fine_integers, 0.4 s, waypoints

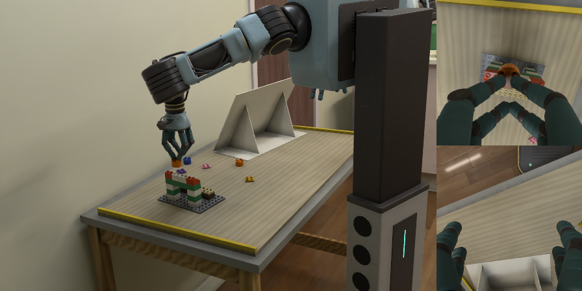R 352 -297 1048, 0 0 -100, 0 100 0, 112, tips 19 -66 131, 19 66 131, -19 66 131, -19 -66 131. L 437 303 957, 0 1 -100, 91 42 1, 5, tips 18 9 131, 19 -12 132, -19 -5 130, -19 6 130. Base. Camera -807 1046 1465, 77 -55 -32, -60 -80 -7
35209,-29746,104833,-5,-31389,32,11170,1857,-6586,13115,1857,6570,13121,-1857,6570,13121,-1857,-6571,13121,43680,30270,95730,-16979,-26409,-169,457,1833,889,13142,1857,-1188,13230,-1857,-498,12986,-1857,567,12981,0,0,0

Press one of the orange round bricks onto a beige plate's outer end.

35249,-29784,104808,-4,-31396,9,11170,1857,-6583,13117,1857,6567,13123,-1857,6567,13123,-1857,-6567,13123,42999,21470,90394,-18403,-25457,-61,42,1833,40,12794,1857,213,12630,-1857,247,12638,-1857,-133,12681,14,-5,-1
